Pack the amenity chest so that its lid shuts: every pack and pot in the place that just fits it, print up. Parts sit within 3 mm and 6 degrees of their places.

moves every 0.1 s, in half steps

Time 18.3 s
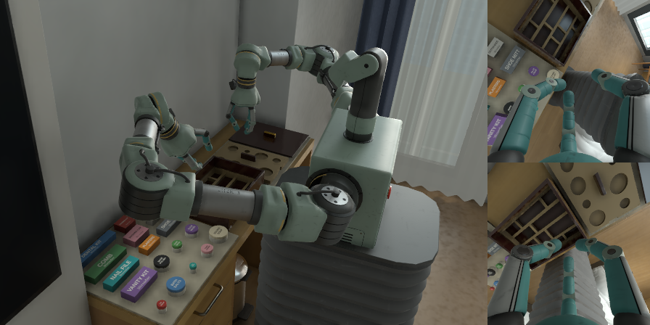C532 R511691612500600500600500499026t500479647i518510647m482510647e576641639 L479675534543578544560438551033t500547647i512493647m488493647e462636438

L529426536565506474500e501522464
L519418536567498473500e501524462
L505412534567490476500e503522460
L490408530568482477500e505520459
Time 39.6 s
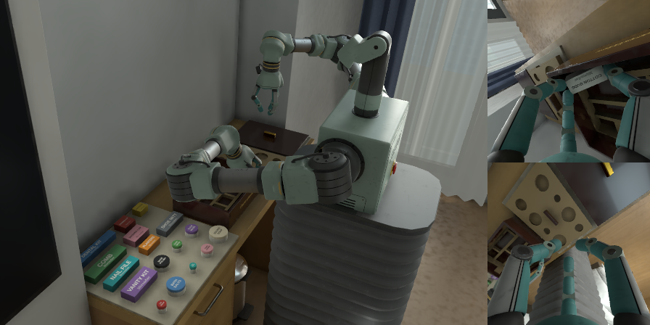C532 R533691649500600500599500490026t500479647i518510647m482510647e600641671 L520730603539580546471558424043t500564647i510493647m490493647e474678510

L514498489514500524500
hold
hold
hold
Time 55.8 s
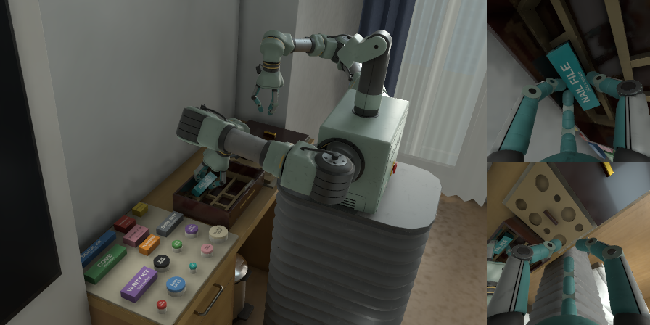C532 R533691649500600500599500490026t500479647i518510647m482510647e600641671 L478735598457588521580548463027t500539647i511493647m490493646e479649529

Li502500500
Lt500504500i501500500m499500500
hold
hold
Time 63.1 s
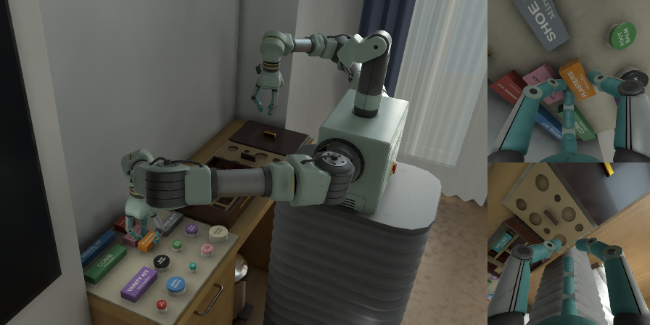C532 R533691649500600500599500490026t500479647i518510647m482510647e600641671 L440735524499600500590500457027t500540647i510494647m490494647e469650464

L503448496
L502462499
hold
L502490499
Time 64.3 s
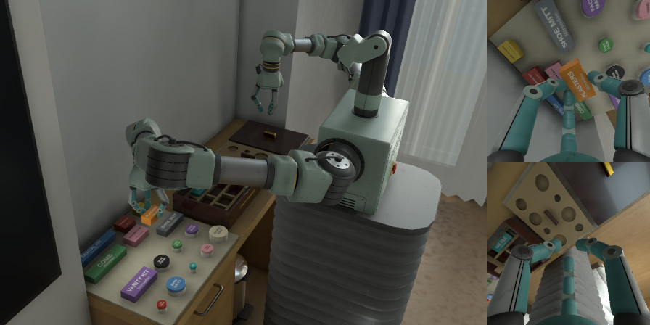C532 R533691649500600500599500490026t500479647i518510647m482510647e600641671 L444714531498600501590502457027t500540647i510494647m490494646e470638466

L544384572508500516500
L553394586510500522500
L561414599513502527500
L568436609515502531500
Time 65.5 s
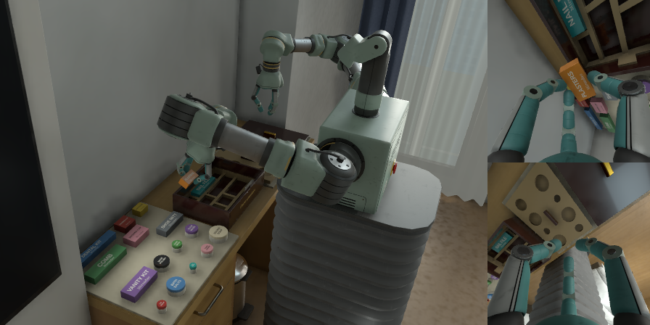C532 R533691649500600500599500490026t500479647i518510647m482510647e600641671 L468715574456588520579548461027t500540647i510494647m490494646e472629502

L514606515
L509588505504500503500
L504564500
L503544496
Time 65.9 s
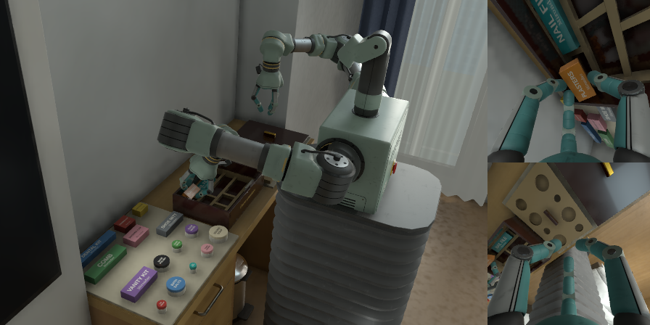C532 R533691649500600500599500490026t500479647i518510647m482510647e600641671 L469728576455587521578550462027t500540647i510494647m490494646e471641507

L503524496
hold
hold
hold
L501498497
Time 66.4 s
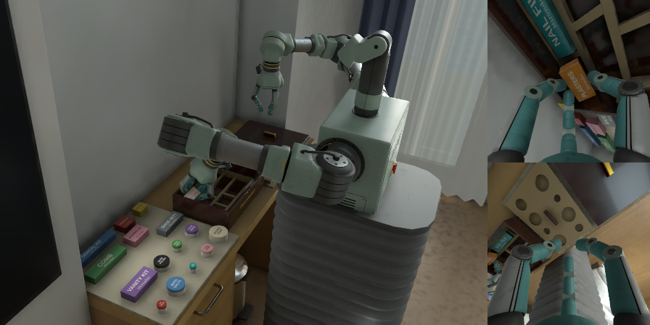C532 R533691649500600500599500490026t500479647i518510647m482510647e600641671 L469731576455587522578550462027t500540647i510494647m490494646e470644508

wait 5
L500496496
hold
hold
L501498497
hold
hold
L496502497503502501500
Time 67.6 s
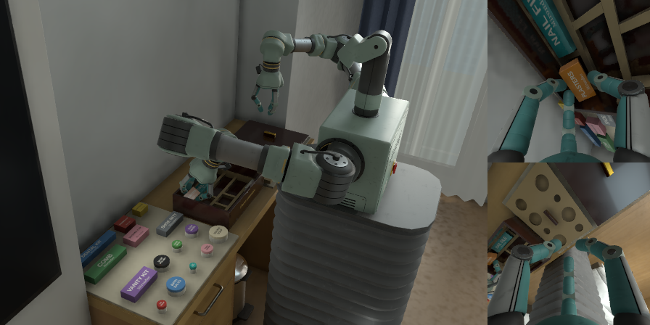C532 R533691649500600500599500490026t500479647i518510647m482510647e600641671 L469731575455587522578550462027t500540647i510494647m490494646e470644507

L494508496
L491510495
L493510495
L496508495
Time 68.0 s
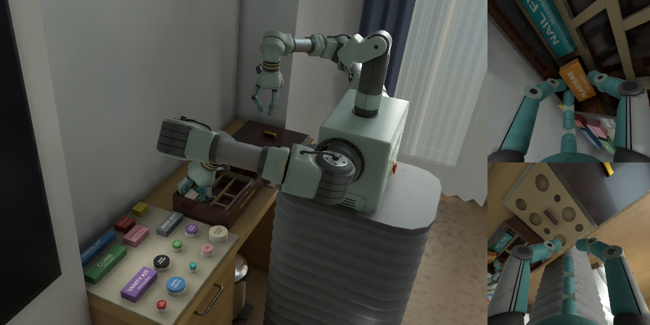C532 R533691649500600500599500490026t500479647i518510647m482510647e600641671 L467732575455586523577551462027t500540647i510494647m490494646e470646506

L498508496
L501508497
L501506497
hold
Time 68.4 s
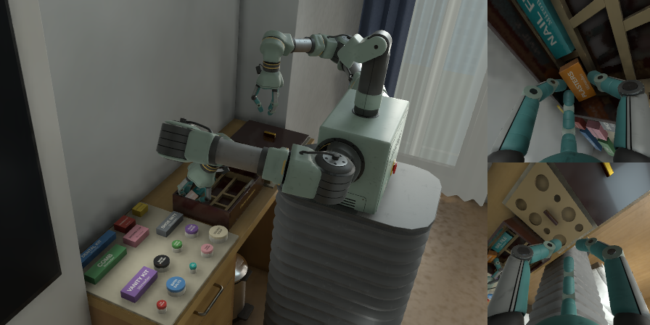C532 R533691649500600500599500490026t500479647i518510647m482510647e600641671 L467734575455586523577551462027t500540647i510494647m490494646e470647506

L501500497
hold
hold
Lt500505501i502500500m498499501
hold
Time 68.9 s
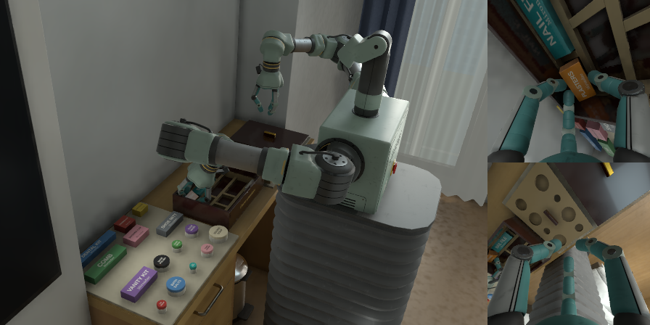C532 R533691649500600500599500490026t500479647i518510647m482510647e600641671 L467734575455586523577551462029t500542647i511494647m489494647e470647506

hold
Lt500502500m499499500
Lt500501499
Lt500501499
Lt500502499
hold
Lt500501500
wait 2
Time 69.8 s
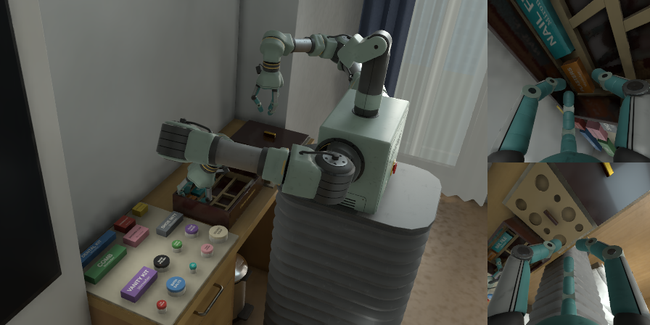C532 R533691649500600500599500490026t500479647i518510647m482510647e600641671 L467734575455586523577551462034t500547647i512494647m488493647e470647506

L503482496
L502466495
L497440493
L485424487501500497500
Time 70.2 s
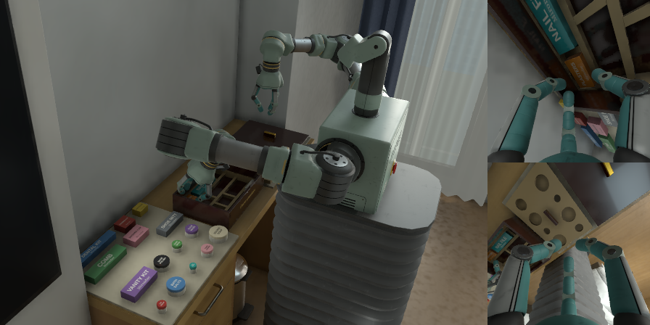C532 R533691649500600500599500490026t500479647i518510647m482510647e600641671 L467729575455586523577551462034t500547647i512494647m488493647e470644505

L450418480500502491500
L415426470499502485500
L382452462498502481500
L365480459498502477500
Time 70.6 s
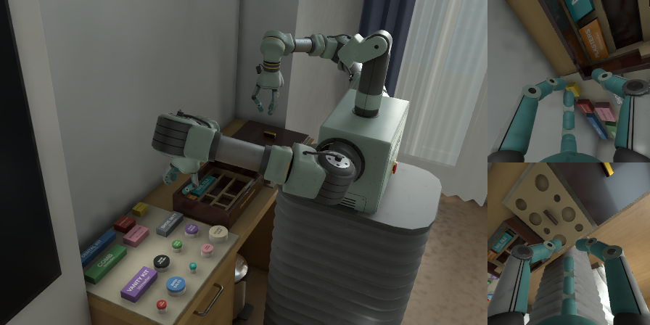C532 R533691649500600500599500490026t500479647i518510647m482510647e600641671 L454719571461589522581545461034t500547647i512494647m488493647e469637495

L357508458498504477500
L361524461498504477500
L378536464499504480500
L398540469500502482500
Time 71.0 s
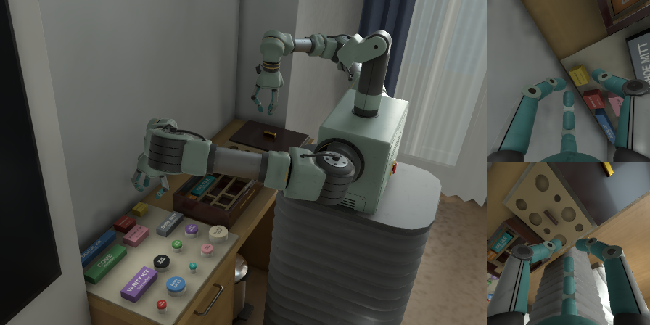C532 R533691649500600500599500490026t500479647i518510647m482510647e600641671 L434723565473594522585533459034t500547647i512494647m488493647e467644488

L429540477501502488500
L453536485499502494500
L476524492
hold
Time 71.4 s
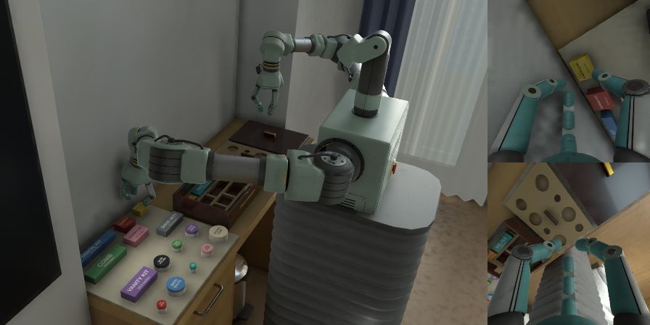C532 R533691649500600500599500490026t500479647i518510647m482510647e600641671 L426729563478595522586530458034t500547647i512494647m488493647e467651488

L498502496500500500500
hold
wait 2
L501508497
L501520497
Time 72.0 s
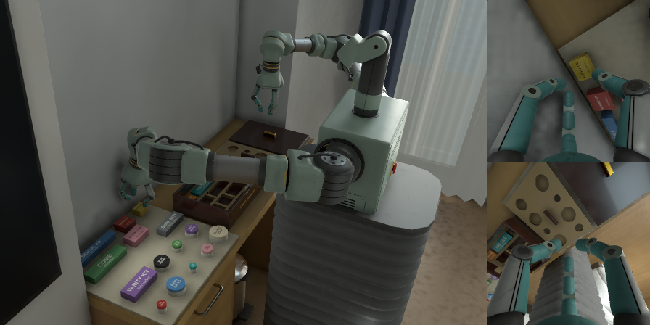C532 R533691649500600500599500490026t500479647i518510647m482510647e600641671 L426730563478595521586529458034t500547647i512494647m488493647e467651489

L501532497
L501538497
L501536497500498500500
L503532496
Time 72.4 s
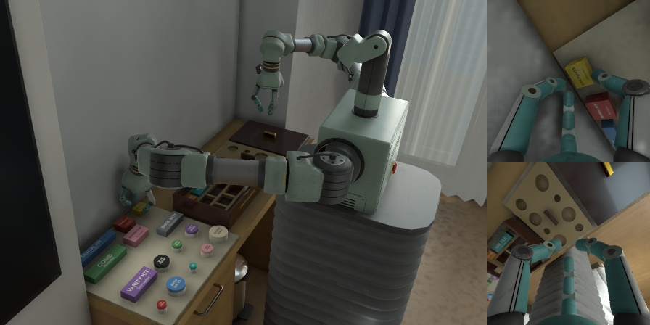C532 R533691649500600500599500490026t500479647i518510647m482510647e600641671 L426736563478595521586529458034t500547647i512494647m488493647e467655489

L503522496
L504514498
hold
L504502498499500498500
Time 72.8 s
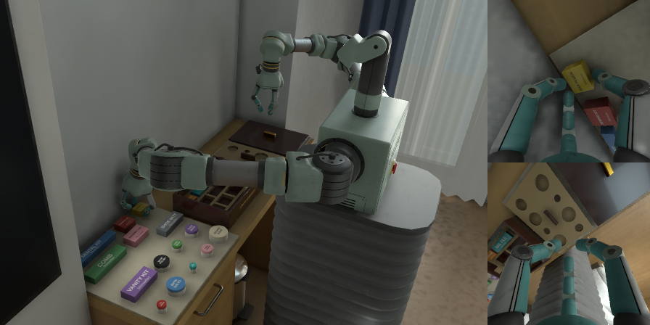C532 R533691649500600500599500490026t500479647i518510647m482510647e600641671 L426738563478595521586529459034t500547647i512494647m488493647e467657490

L505500496498500496500
L508498494497500493500
L510498493496500491500
L512498492495500489500
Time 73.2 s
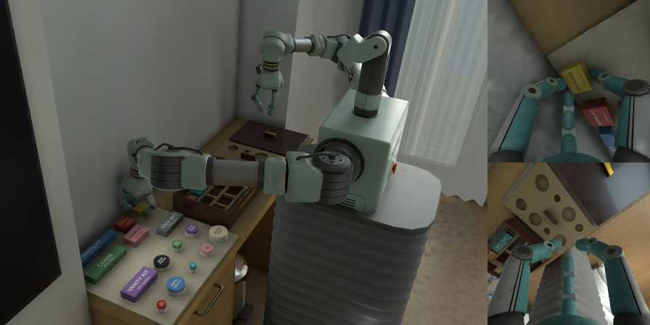C532 R533691649500600500599500490026t500479647i518510647m482510647e600641671 L427738563481596519587525458034t500547647i512494647m488493647e467657491

L514498491493500486500
L518498491493500481500
L519498489492500479500
L519498489490500480500
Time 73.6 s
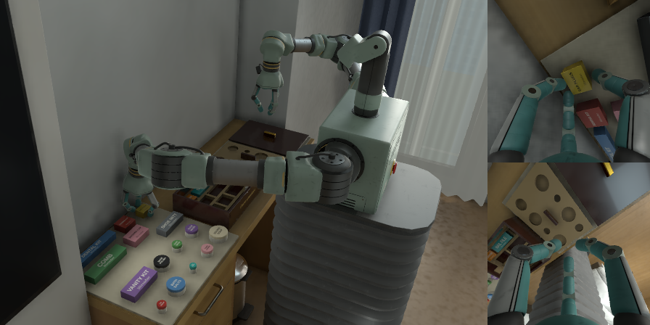C532 R533691649500600500599500490026t500479647i518510647m482510647e600641671 L430739561490598515589515458034t500547647i512494647m488493647e467658493

L517496489491500482500
L518496491491500482500
L516498492492500484500
L514498493494500487500
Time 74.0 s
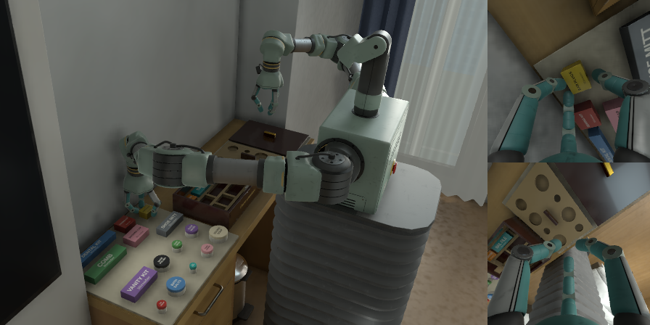C532 R533691649500600500599500490026t500479647i518510647m482510647e600641671 L432739560500599511590505457034t500547647i512494647m488493647e467658495

L510498493496500491500
L508498494497500493500
hold
hold
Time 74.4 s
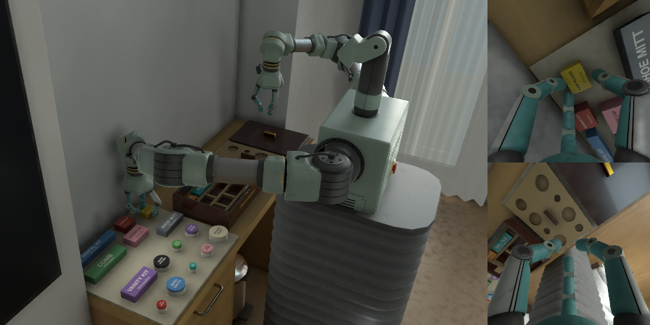C532 R533691649500600500599500490026t500479647i518510647m482510647e600641671 L433739560503600509590501457034t500547647i512494647m488493647e468659497

hold
hold
Lt500496500i498501500m501501500
hold
hold
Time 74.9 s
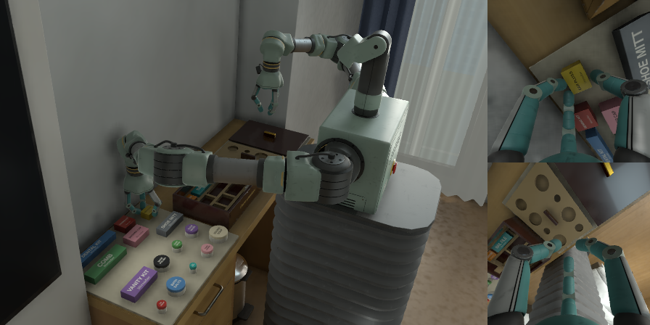C532 R533691649500600500599500490026t500479647i518510647m482510647e600641671 L433739560504600509590501457030t500544647i511494647m488493647e468659497

Lt500497500m502501500
Lt500497500
Lt500497500
Lt500497500
Lt500497500
Lt500497500
Li501500500
Li501499500m499501500
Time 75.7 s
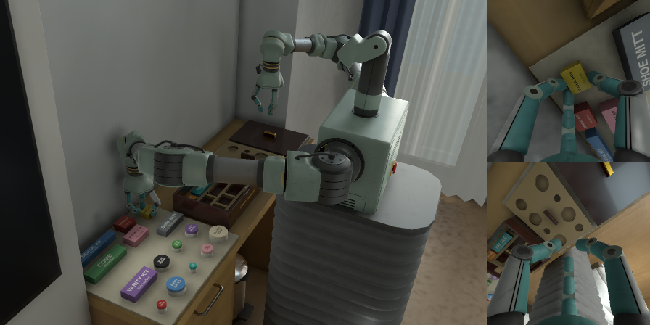C532 R533691649500600500599500490026t500479647i518510647m482510647e600641671 L433739560504600509590501457027t500540647i510494647m490494647e468659497

Li501500500
Lm498501500
hold
L503496496i500502500
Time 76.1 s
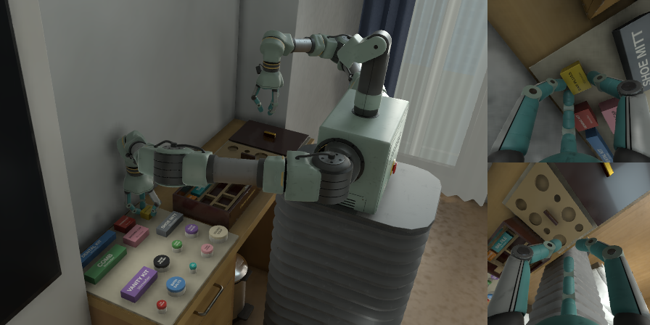C532 R533691649500600500599500490026t500479647i518510647m482510647e600641671 L433739560504600509590501457027t500539647i511493647m489494647e468659497

L503488496i500502499m500502499
L503478496
L501464497
L502452499
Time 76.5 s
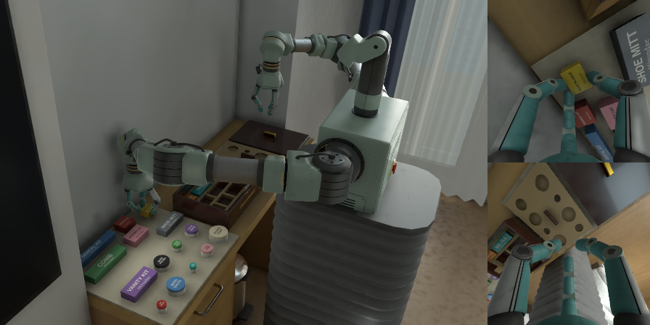C532 R533691649500600500599500490026t500479647i518510647m482510647e600641671 L433736560504600509590501457027t500540647i510494646m489494646e468657496

L502446499e499468503
L501448497e502466504
L503462496e502474504
Le502490504
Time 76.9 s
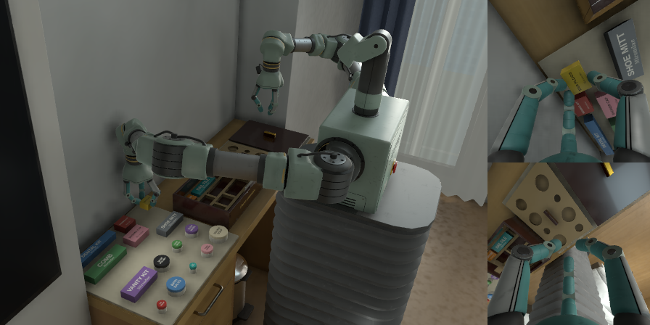C532 R533691649500600500599500490026t500479647i518510647m482510647e600640671 L433729560503600509590501457027t500540647i510494646m489494646e467652496

L503490496
hold
hold
L501496497
L504494498
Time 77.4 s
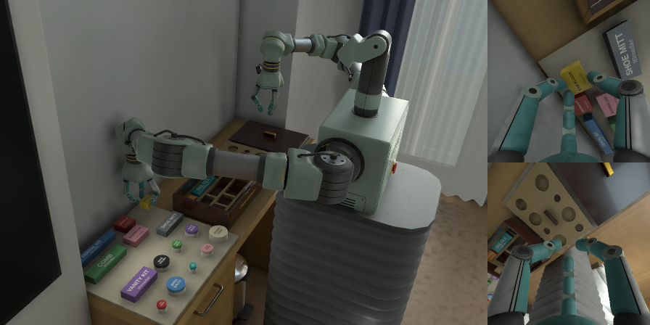C532 R533691649500600500599500490026t500479647i518510647m482510647e600641671 L433728560503600509590501457027t500540647i510494646m489494646e467651496

L512482510
L524468522
L542456542502500504500
L562452559503500507500
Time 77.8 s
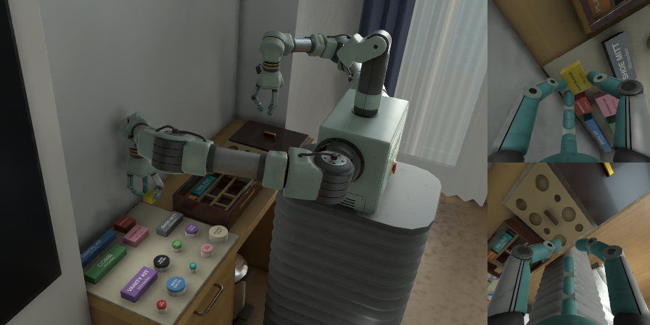C532 R533691649500600500599500490026t500479647i518510647m482510647e600641671 L437724564503600509590501457027t500540647i510494646m489494646e468649497

L580454577507502514500
L594462588511502517500
L602470595513500523500
L606478600514500524500
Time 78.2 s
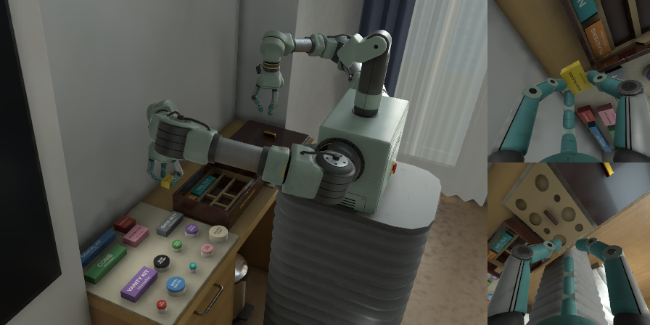C532 R533691649500600500599500490026t500479647i518510647m482510647e600641671 L450719578493599514590512457027t500540647i510494646m489494646e469642501

L608484599515500526500e526460572
L609488601515502526500
L609496601515502526500
L609500601515502526500
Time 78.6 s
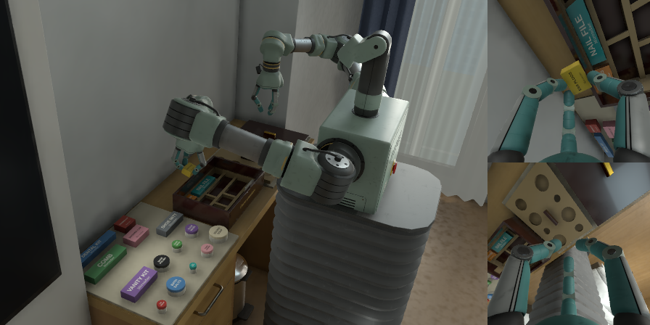C532 R533691649500600500599500490026t500479647i518510647m482510647e600641671 L466717594479596521586528458027t500540647i510494646m489494646e474636513

L608510599516500528500
L605516598516500528500
L599530590516500528500
L588542580514500524500
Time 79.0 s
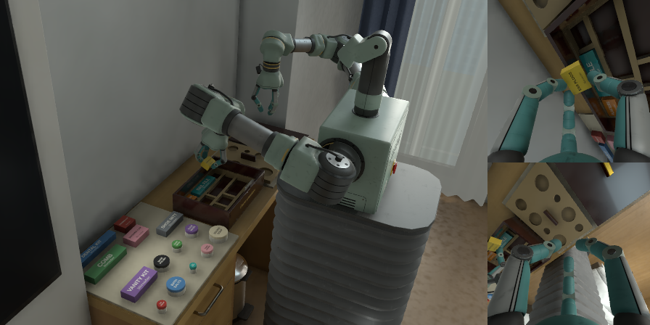C532 R533691649500600500599500490026t500479647i518510647m482510647e600641671 L481720609466590528581543461027t500540647i510494646m489494646e482634530

L566552559511500519500
L544556536
L525548519
L512538506e502548513
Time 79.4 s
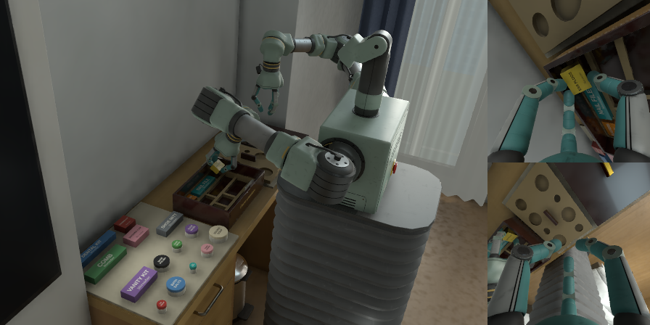C532 R533691649500600500599500490026t500479647i518510647m482510647e599641671 L488729616460586531578550463027t500540647i510494646m489494646e489640541

L504522500
hold
hold
hold
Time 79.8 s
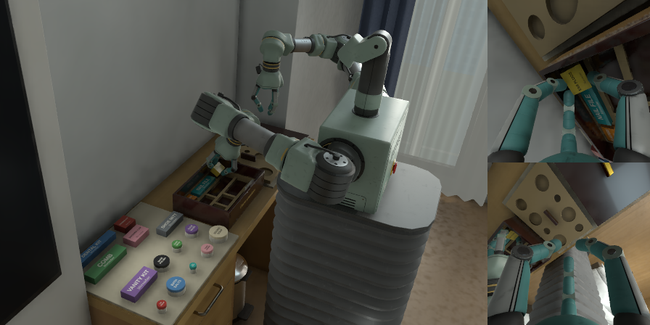C532 R533691649500600500599500490026t500479647i518510647m482510647e599641671 L488731616460586532578550463027t500540647i510494646m489494646e488644541

hold
L498500501501502502500
L495504504
L496508506
L498510505
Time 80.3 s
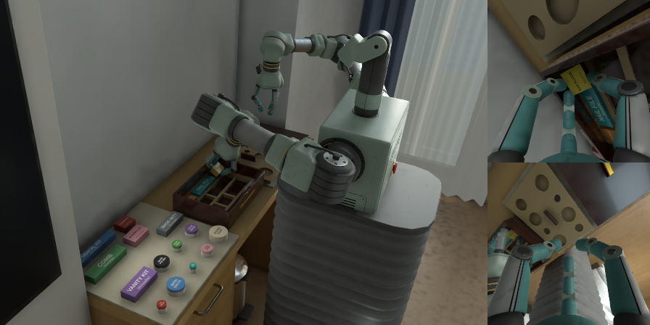C532 R533691649500600500599500490026t500479647i518510647m482510647e600641671 L488732617460586532578551462027t500540647i510494646m489494646e488645542

L501508502
L502506499
L501506497
L501506497
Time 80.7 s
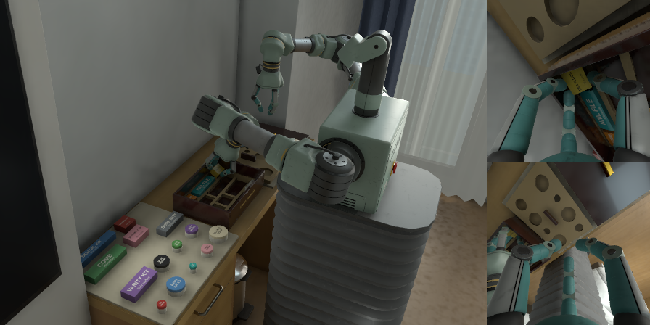C532 R533691649500600500599500490026t500479647i518510647m482510647e599641671 L488733617460586532577551462027t500540647i510494646m489494646e489647542

hold
hold
hold
hold
Lt500505500i502499500m499498500
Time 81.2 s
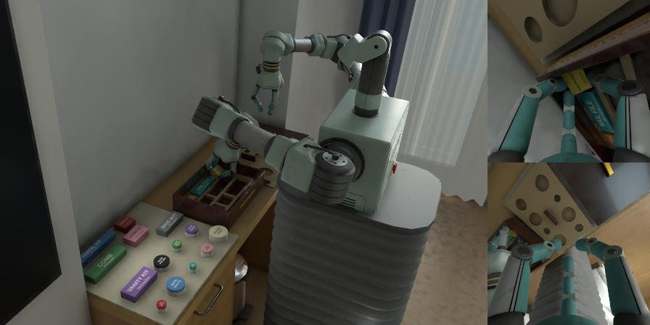C532 R533691649500600500599500490026t500479647i518510647m482510647e599641671 L488734618460586532577551462027t500540647i510494646m489494646e489647542

hold
Lm499497501
Lt500505500i502498501
Lt500505500
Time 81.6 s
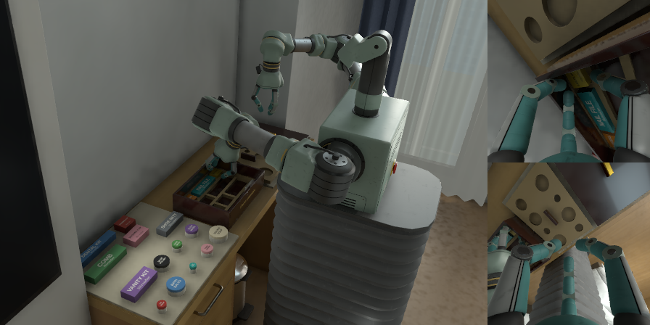C532 R533691649500600500599500490026t500479647i518510647m482510647e599641671 L488734617460586532577551462032t500546647i511493646m489493647e489647542

Li501499501m499498501
hold
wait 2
L502484495t500502500i501501500
L500468491i501502500
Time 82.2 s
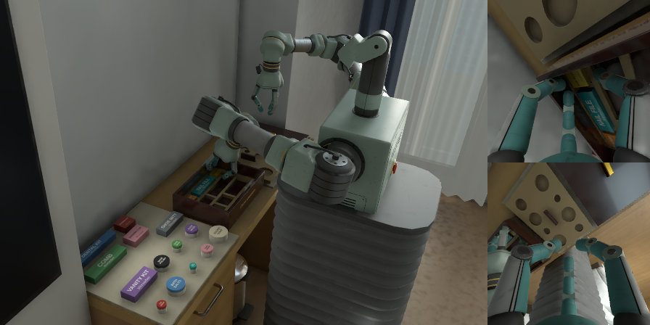C532 R533691649500600500599500490026t500479647i518510647m482510647e599641671 L488734617459586532577551462035t500550647i512493647m488493647e489647542

L494448478
L483436461499500498500i500501500m500499500
L466434434496500497500i500499500
L449440409494500492500
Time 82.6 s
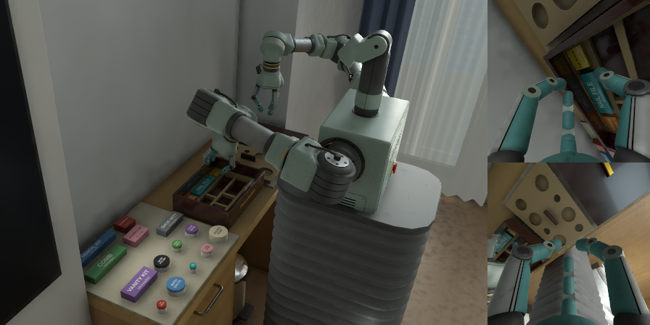C532 R533691649500600500599500490026t500479647i518510647m482510647e599641671 L485725611460586531578550462036t500550647i512494647m488492647e486640537

L433452390493498490500
L426464380491498486500
L423476377489498487500
L420484376489500487500
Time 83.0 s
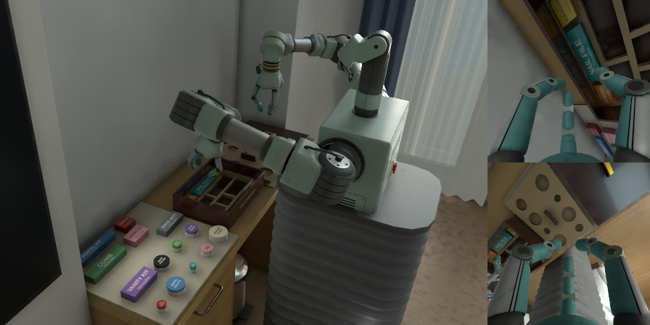C532 R533691649500600500599500490026t500479647i518510647m482510647e599641671 L473720594465590527581543460037t500550647i512493647m488492647e477634520

L420490376489500487500
L419494375489498487500
L419498375489498487500
L419500375489498487500
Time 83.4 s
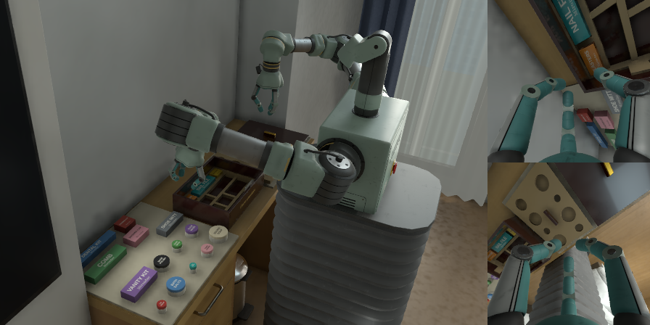C532 R533691649500600500599500490026t500479647i518510647m482510647e600641671 L461719575471593522584535458037t500550647i512493647m488492647e471633501

L420504376489498486500
L420506376489498486500
L419508375489498486500
L419510375489500487500
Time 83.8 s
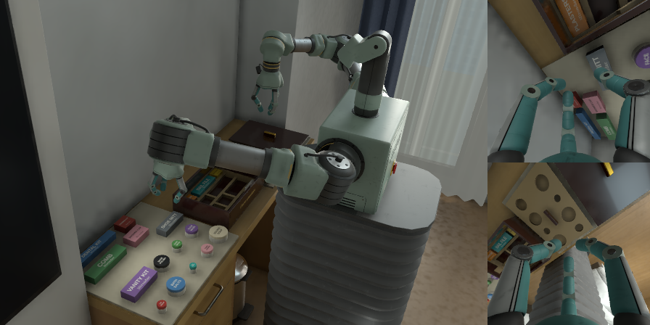C532 R533691649500600500599500490026t500479647i518510647m482510647e600641671 L449721556478596516586526457037t500550647i512493647m488492647e469635484

L418512376489500487500
L418514377489500487500e502524426
L418516377489498487500e503522438
L420516376489498487500e503524447
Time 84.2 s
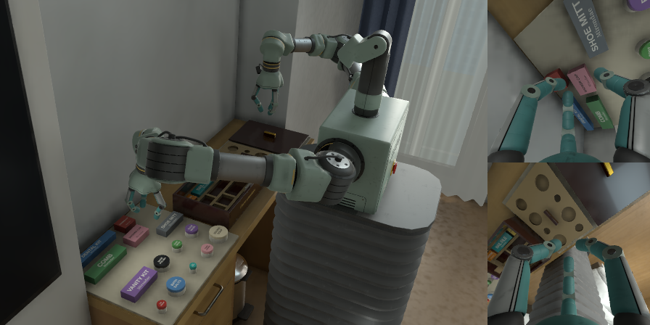C532 R533691649500600500599500490026t500479647i518510647m482510647e600641671 L436723537485598511588518456037t500550647i512493647m488492647e469639471

L420518376489498486500
L421518378489498486500
L422520380489498486500
L424522384489498486500
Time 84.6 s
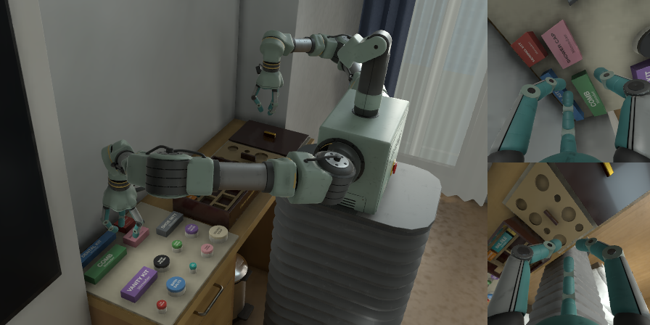C532 R533691649500600500599500490026t500479647i518510647m482510647e600641671 L424726519493600505590508456037t500550647i512493647m488492647e469643464

L432524395489500487500
L443524410490500489500
L459522433
L473520453
